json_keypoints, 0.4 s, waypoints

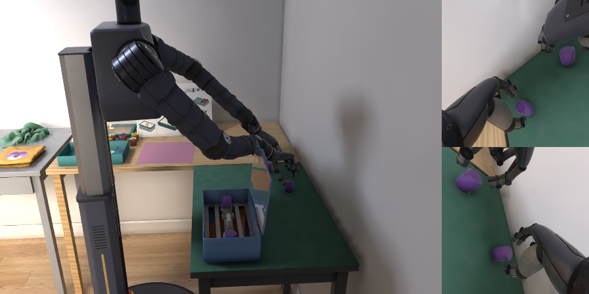R 608 74 61, 37 -30 -88, 83 53 17, 51, tips 15 13 125, 24 79 125, 6 79 126, -10 40 66, -22 39 60. L 576 258 62, -1 0 -100, -99 13 1, 51, tips 15 -13 124, 24 -80 125, 7 -80 125, -10 -40 66, -21 -39 60. Base. Camera 103 -1249 765, 16 91 -38, 98 -18 -1
{"right": {"points": [563.4, 109.7, 166.4, 578.3, 55.0, 54.8, 637.4, 92.4, 67.0], "thumb": [15.2, 13.3, 124.5], "index": [23.7, 79.1, 125.3], "middle": [6.3, 79.5, 125.5], "ring": [-10.2, 40.3, 65.9], "little": [-21.5, 38.7, 59.8]}, "left": {"points": [576.6, 257.6, 182.4, 540.7, 262.6, 62.6, 611.3, 253.2, 62.2], "thumb": [15.5, -13.5, 124.4], "index": [23.7, -79.7, 125.0], "middle": [6.6, -79.7, 125.1], "ring": [-10.1, -40.1, 66.1], "little": [-21.1, -38.7, 59.8]}, "base": [0.0, 0.0, 0.000]}

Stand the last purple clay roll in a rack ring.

{"right": {"points": [562.4, 109.0, 139.3, 583.3, 58.1, 28.9, 630.6, 88.0, 38.6], "thumb": [15.3, 20.3, 124.5], "index": [23.6, 70.9, 125.3], "middle": [6.3, 71.2, 125.5], "ring": [-10.2, 40.2, 65.8], "little": [-21.4, 38.7, 59.7]}, "left": {"points": [576.5, 257.0, 155.3, 547.2, 261.1, 35.4, 604.4, 253.5, 35.1], "thumb": [14.5, -20.2, 124.4], "index": [23.7, -73.4, 125.0], "middle": [6.6, -71.5, 125.1], "ring": [-10.1, -40.0, 65.9], "little": [-20.8, -38.6, 59.9]}}
